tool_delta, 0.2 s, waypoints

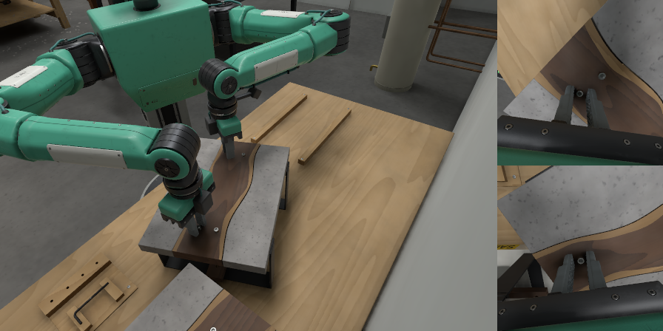R -138 531 377, 0 100 0, 48 0 88, 19. L -82 530 610, 0 100 0, 39 0 -92, 19. Base. Camera 1471, -4 69 72, 100 5 0

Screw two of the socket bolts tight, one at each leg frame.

R500500500500500500481 L500500500500500500481 B500500500
